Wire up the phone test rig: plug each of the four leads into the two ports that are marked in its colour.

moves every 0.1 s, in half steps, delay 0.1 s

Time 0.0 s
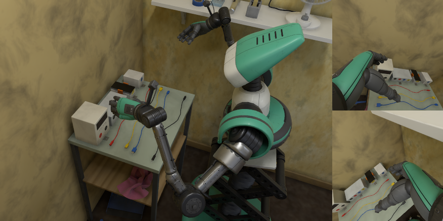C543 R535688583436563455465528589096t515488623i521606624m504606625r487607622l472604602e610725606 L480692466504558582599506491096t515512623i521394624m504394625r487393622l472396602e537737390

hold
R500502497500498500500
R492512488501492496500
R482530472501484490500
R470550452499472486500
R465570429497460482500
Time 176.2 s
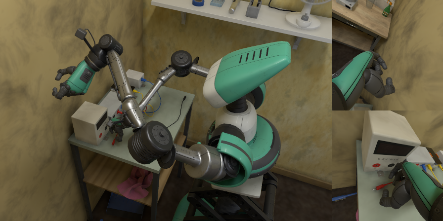C543 R456766487486598487442502581019t517523606i517571608m506543574r490540566l478540559e530693536 L423655438415546524505461592014t517473607i517433608m506456574r490460566l478461560e501656383

R498522496500498500500
R497534495
R495540493502498501500
R495538493
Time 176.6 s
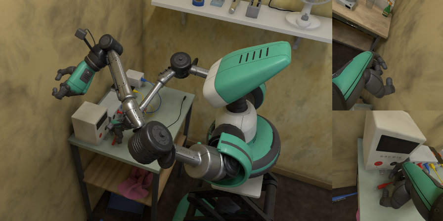C543 R456770487486598487441502581019t517523606i517571608m506543574r490540566l478540559e529695535 L423655438415546524505461592014t517473607i517433608m506456574r490460566l478461560e501656383

R497530495
R498520496
R500514497
hold
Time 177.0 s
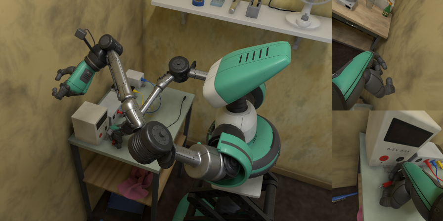C543 R455777485486598488441501580019t517523606i517571608m506543574r490540566l478540559e528699532 L423655438415546524505461592014t517473607i517433608m506456574r490460566l478461560e501656383

hold
hold
Rt500503500i500498501
Rt500505500i500496501
hold
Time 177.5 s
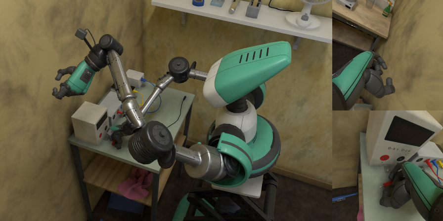C543 R455777486485598488441501581018t517524606i517570607m506543574r490540566l478540559e528699532 L423655439415546524505461592014t517473607i517433608m506456574r490460566l478461560e501656383

R501504498i500495500
Ri500495500
Rt500501500
Rt500502500i500495500
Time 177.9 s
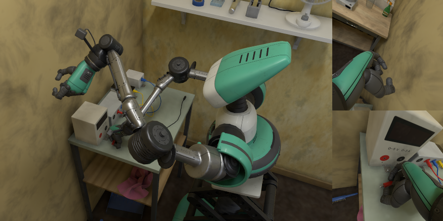C543 R455777486485598488441501580012t517528606i517566607m506543574r490540566l478540559e528699532 L423655438415546524505461592014t517473607i517433608m506456574r490460566l478461560e501656383

Rt500503500
Ri500495500
Rt500503500i500496500
Rt500503500i500496500
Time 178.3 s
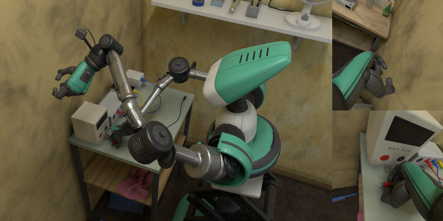C543 R455777485485598488441501580007t517530606i518562607m506543574r490540566l478540559e528699532 L423655438415546524505461592014t517473607i517433608m506456574r490460566l478461560e501656383

Rt500503500i500496500
Ri500496500
Rt500500499i500499499
Rt501502498i501497498m500500497r500500497l501500498
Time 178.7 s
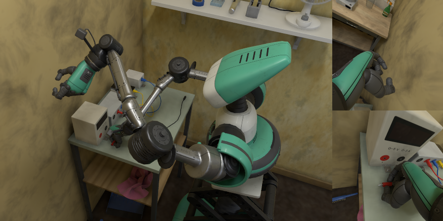C543 R455777485485598488441501580004t517533606i518560608m506543574r490540566l478540559e528699532 L423654438415546524505461592014t517473607i517433608m506456574r490460566l478461560e501656383

hold
Rt501503499m500500497l501500497
Rt500502500i500497500m501500497r500500497
Rm501500497l500500498
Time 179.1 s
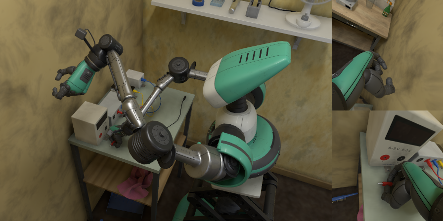C543 R455777485486598488441501580003t518534605i519559606m506543571r490540563l479540557e528699532 L423655438415546524505461592014t517473607i517433608m506456574r490460566l478461560e501656383

Rm500500497r500500497l500500498
Rt500502499m500500497r500500497l500500498
Rt500503499i500497499r500501498l500501498
R500498500m500501499
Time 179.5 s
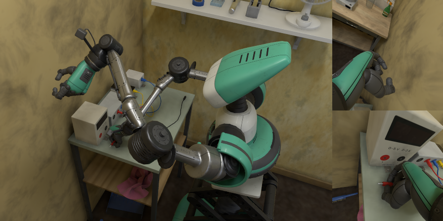C543 R455777485486598488441501580002t518534605i518559607m506543567r491540559l479540554e528699532 L423655438415546524505461592014t517473607i517433608m506456574r490460566l478461560e501656383

R500494500m500501501r499501501l500501500
R500486500l500500501
R500480500i500497499m500500502
R503476500497506500500t501503499i501496499m500500501
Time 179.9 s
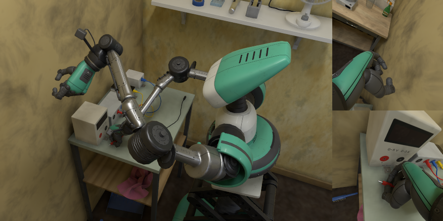C543 R455776485486598488441501580001t518535605i519558607m507544567r490541560l478541554e528699532 L423655438415546524505461592014t517473607i517433608m506456574r490460566l478461560e501656383

R505474497494514500500m500500499r500501499l501500499
R508474494490530499500t500503499m500500497r500501498l500500498
R511474493487542500500l500501498
R515476492483552499500m500500498r500501498
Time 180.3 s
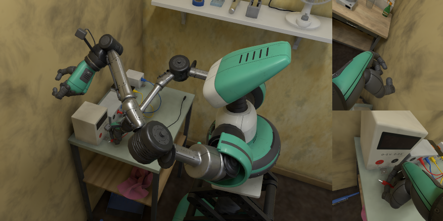C543 R456770485484597485453506588000t518535605i519557607m507544566r490542559l478541553e528697532 L423654439415546524505461592014t517473607i517433608m506456574r490460566l478461560e501656383

R516476490482556500500
R517478489480560499500
R520480485480560499500
R524482484482558500500
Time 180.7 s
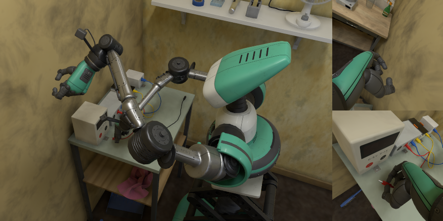C543 R459766482476595480491519598000t518535606i519557607m507544565r490543557l478542552e527698530 L423655438415546524505461592014t517473607i517433608m506456574r490460566l478461560e501656383

R527488483482556500500
R523496485483550501500
R516506487484542500500i500496498m500501499r500500499l501500499
R506514492490528499500
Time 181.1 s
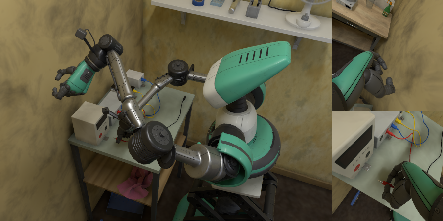C543 R464764479468592478527531591000t518535606i519557607m507544565r490543557l478542552e526700528 L423655438415546524505461592014t517473607i517433608m506456574r490460566l478461560e501656383

R498516496496514499500
hold
R500504500
R502500501500500500500
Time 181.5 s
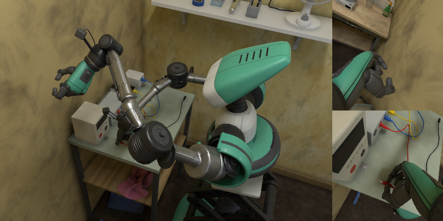C543 R464766478466592479536534587000t518535606i519557607m507545564r490542557l479542551e526703527 L423655438415546524505461592014t517473607i517433608m506456574r490460566l478461560e501656383

hold
R499500502
R492500504
R481500507499498502500
R468500513500496503500
R459500518500494503500
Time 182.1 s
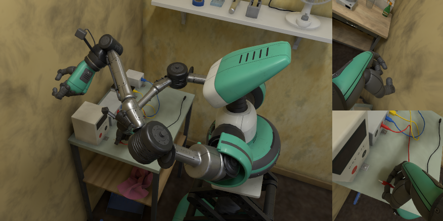C543 R462767479466591478535534587000t518535606i519557607m507545564r490542557l479542551e526703527 L423655438415546524505461592014t517473607i517433608m506456574r490460566l478461560e501656383

R455500517502494501500
R455500517500494503500
R459500515500496503500
R466500516500498503500
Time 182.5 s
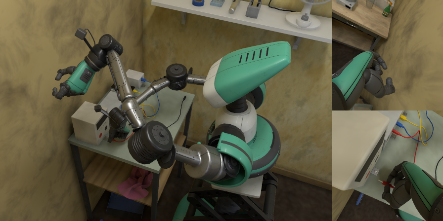C543 R453767482466591477531534589000t518535606i519557607m507545564r490542557l479542551e525703524 L423655438415546524505461592014t517473607i517433608m506456574r490460566l478461560e501656383

R474498509
R482498509
R486498504
R489498504
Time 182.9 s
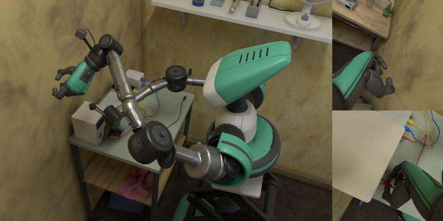C543 R447767485465591477530534589000t518535606i519557607m507545564r490542557l479542551e524703521 L423655438415546524505461592014t517473607i517433608m506456574r490460566l478461560e501656383

R490498502
R492500504
Rt501504499i501495497
R499500502t501505499i501494497m500500499
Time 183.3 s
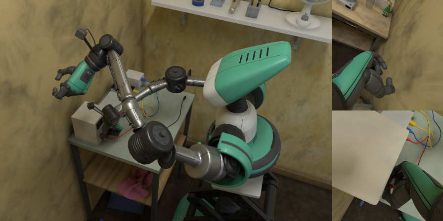C543 R445767485465591477530534589000t517536605i519557607m507545564r490542557l479542551e524703519 L423654438415546524505461592014t517473607i517433608m506456574r490460566l478461560e501656383

Rt502506498i502493496r500501499
Rt502507497i502492495
Rt502508497
R499500502500498500500t502508496i501491494
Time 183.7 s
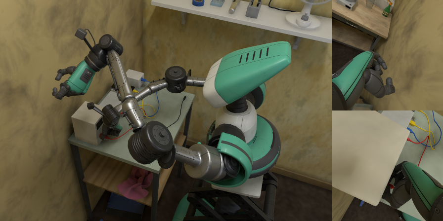C543 R445767485465591477530534589000t517536606i519556608m507545563r490543556l479542551e524703519 L423654438415546524505461592014t517473607i517433608m506456574r490460566l478461560e501656383

Ri501491495
Rt502511495i501489494
R499498502t503519489i504483488m500500501r500499501l500500501
R496498502t505527481i506477480
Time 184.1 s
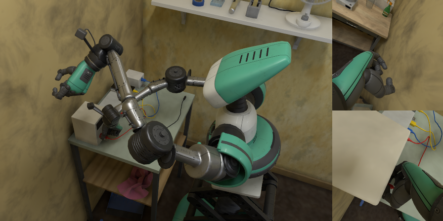C543 R445767485465591476529534589000t517536606i519556607m507545563r490543556l479542551e524703520 L423654438415546524505461592014t517473607i517433608m506456574r490460566l478461560e501656383

R492500504i506476479
R488500505t505528480i506475479r499501499l500500499
R484500507m500500499e498510490
R485500506e498512490
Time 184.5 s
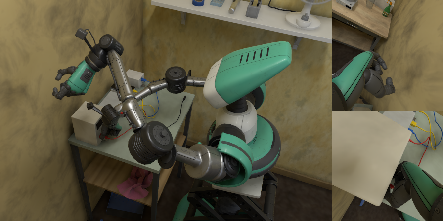C543 R445767485465591476529534589000t517536606i519556608m507545564r490542557l478542552e524703519 L423654438415546524505461592014t517473607i517433608m506456574r490460566l478461560e501656383

R484500507503504505500e500510494
R481500507504504511500
R481502507504506514500i507474477
R482500509503506515500t507526479i507474478
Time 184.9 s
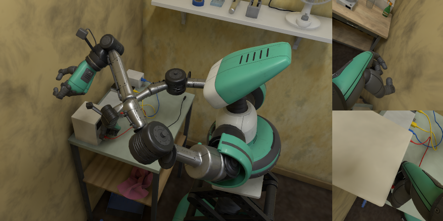C543 R443767486462590478530534589000t515538606i519557608m507545563r489543556l478542551e524705518 L424654438415546524505461592014t517473607i517433608m506456574r490460566l478461560e501656384

R486502507502504510500e503508503
hold
hold
hold
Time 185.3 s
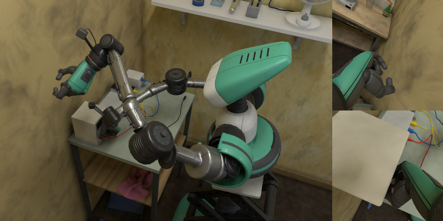C543 R442767486456588481530535589000t514538606i518557608m507545563r489543556l478542551e524706519 L424654438415546524505461592014t517473607i517433608m506456574r490460566l478461560e501656383

R493500505502500501500t506522484i505478483
R499500502t502509495i502490495
R500502500t500499500i500501500
R503502500500502497500
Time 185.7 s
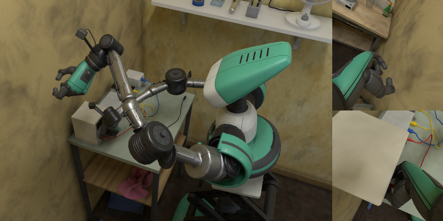C543 R442767486456588481530534589000t514538606i518557609m507545563r489543556l478542551e524706520 L423654438415546524505461592014t517473607i517433608m506456574r490460566l478461560e501656383

R512504495498508493500t500498500i500502500
R523506488496514489500t500497500i500503500
R531506484495516488500t500494501i499505500m500500501r500499501l500500501
R527504486495514488500t501494500i499506499m500499505r500498503l500499504
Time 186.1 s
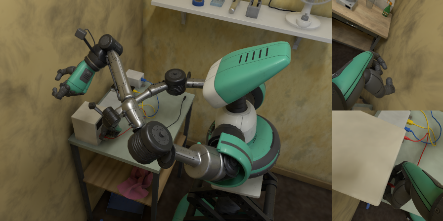C543 R443767486457589482534534588002t515536606i518559609m507545563r489543556l478542551e524706518 L423655438415546524505461592014t517473607i517433608m506456574r490460566l478461560e501656383

R518502491t502496500i499504499m500499506r500499503l500499503
Rt502499500i500501500m500500506r500499506l501498505
Rt502500500i500499500m500500506l501500503
Ri500499500m500499505r500500503l500500503
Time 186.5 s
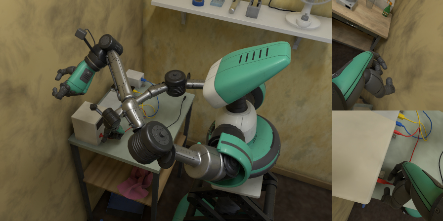C543 R448768483462591483543534584010t516530606i518565608m507544568r490541560l478540555e524707518 L423655438415546524505461592014t517473607i517433608m506456574r490460566l478461560e501656383

Rt501500500r500500502l500500502
Rr500500502
Rt500505500i500495500m500500501r500499503l501499502
Ri501495500
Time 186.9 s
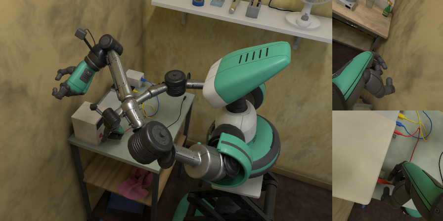C543 R448768484462591483543534584008t517530606i518564608m507543573r490541564l478540558e524707518 L423655438415546524505461592014t517473607i517433608m506456574r490460566l478461560e501656383

Ri501495500
Ri501495500
Rt500501500i500495500
Rt500501500i500495500
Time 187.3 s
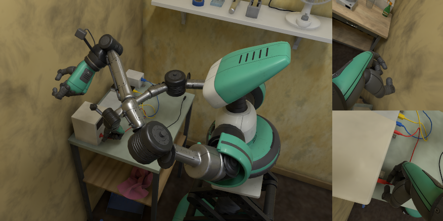C543 R448768484462591483543534584001t517535606i519558608m507543574r490540566l478539559e524707518 L423655438415546524505461592014t517473607i517433608m506456574r490460566l478461560e501656383

Rt500502500i500500499
Rt500503500i500501499
Rt500504500
Rt500504500
Rt501502499i501497499
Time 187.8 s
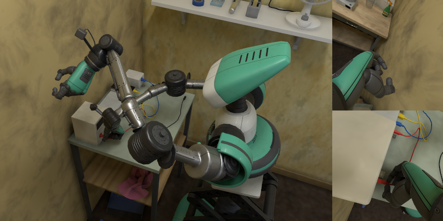C543 R448768484462591482543534584000t517537607i519556608m507543574r490540566l478539559e524707518 L423655438415546524505461592014t517473607i517433608m506456574r490460566l478461560e501656383

Rt502507495i502491495m500500498r500500498l501500498
Rt502513491i503486492m500500497r500500497
Rt502514491i503486491m500500497l501500497
Rm500500497r500500497
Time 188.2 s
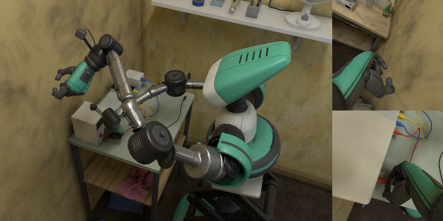C543 R448768483462591482543534584000t518539606i519555607m507543572r490540564l479539558e524707518 L423655438415546524505461592014t517473607i517433608m506456574r490460566l478461560e501656383

Ri503487492m500500497r500500497l501500497
Rm500500497
Rm500500497r500500497l500501498
R499498502m500500497l500500498
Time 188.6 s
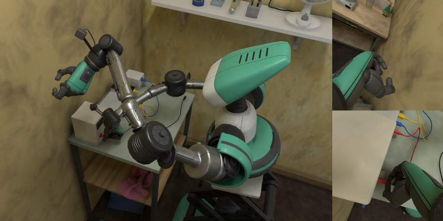C543 R448768483462591482543534584000t518540605i519554607m507543569r490540561l479539555e524707517 L423655438415546524505461592014t517473607i517433608m506456574r490460566l478461560e501656383

R493498502
R489498504m500500497r500501497l500501498
R485498506
R482498506
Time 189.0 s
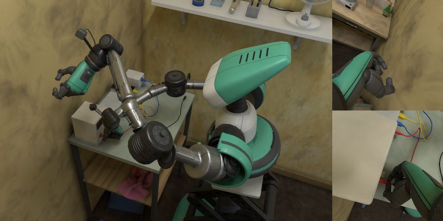C543 R448768484462591482543534584000t516541605i519554607m507543565r490540559l479540553e524707517 L423654438415546524505461592014t517473607i517433608m506456574r490460566l478461560e501656383

R481498507m500501499r500501499l500501499
R482496509
R484496510
R484496510t504510495i503486491m500501499r500502499
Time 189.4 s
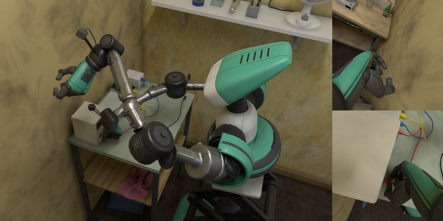C543 R447768483462591482543534584000t516543603i519555608m507544563r490541557l478541551e524707515 L424654438415546524505461592014t517473607i517433608m506456574r490460566l478461560e501656383

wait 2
R493498505
R503500500
R503500500
R502498501
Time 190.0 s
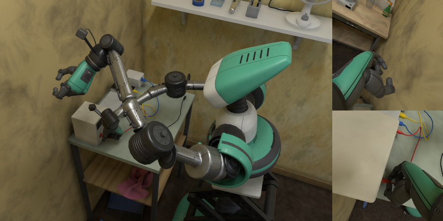C543 R447768483461591483543534584000t517543602i519554608m507545563r490543556l478541551e524707516 L423654438415546524505461592014t517473607i517433608m506456574r490460566l478461560e501656383

hold
Rt502511494i502487493
Ri502488493
Rt502506496i502493495m500499503r500499502l500500501
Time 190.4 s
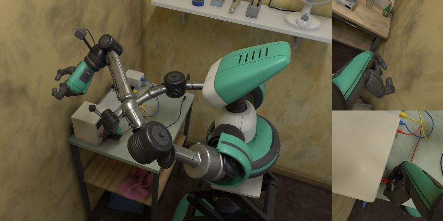C543 R447769483462591482543534584000t517543604i519552607m507545562r490543556l478541551e524707516 L423655438415546524505461592014t517473607i517433608m506456574r490460566l478461560e501656383

Rt501497500i500502498m500498507r500499504l500499503
Rt501490502i499509500m499500508r500496507l501498507
Rt500489503i499510501m499500509r500498508l501499504
R502496501t500491502i499509501m499500507
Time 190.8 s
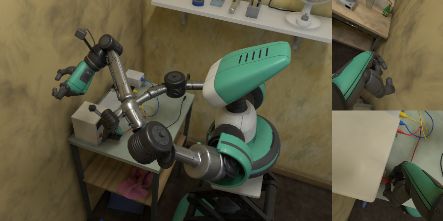C543 R447769483462591482543534584000t518540605i519555607m507543568r490541560l478540554e524707516 L423655438415546524505461592014t517473607i517433608m506456574r490460566l478461560e501656383

Rt500496500i499504500l500500502
Rt500499500i499500500m500500501
hold
Rl500500501
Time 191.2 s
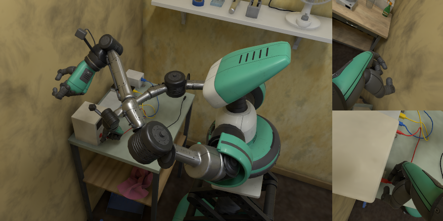C543 R447768483462591483543534584007t518532606i518563608m506543575r490540566l478540558e524707516 L423655439415546524505461592014t517473607i517433608m506456574r490460566l478461560e501656383

Ri500499500l500500501
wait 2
R504490498t500497500i500503500
R507480498
R514466496
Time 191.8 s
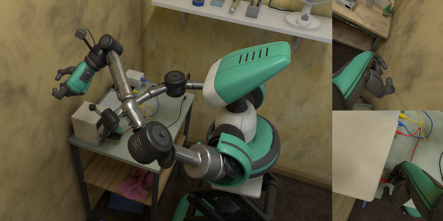C543 R448767483462591483543534584008t518530607i518564608m506544574r490540566l478540559e524707516 L423655438415546524505461592014t517473607i517433608m506456574r490460566l478461560e501656383

R525458492500494500500
R546458489503482500500
R568468487507470501500
R584480484510458501500
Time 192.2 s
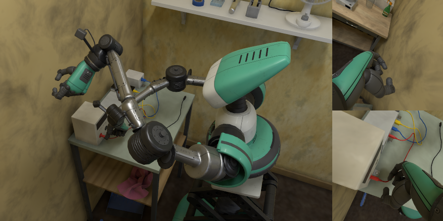C543 R454760481463591481535533587011t518529607i518565608m506544574r490540566l478540559e525703522 L423655438415546524505461592014t517473607i517433608m506456574r490460566l478461560e501656383

R591488482511450499500
R585496483511444499500
R577500486514440499500
R570502485514438499500
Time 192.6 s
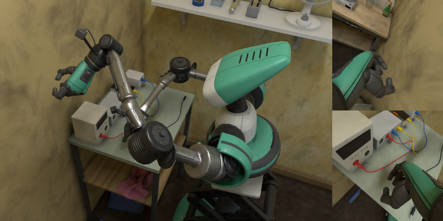C543 R472757477470592476502526597011t518529607i518565608m506544574r490540566l478540559e529700534 L423655438415546524505461592014t517473607i517433608m506456574r490460566l478461560e501656383

R567504486514438499500
R567502486513440500500
R567502486513440500500
R567502486513438500500
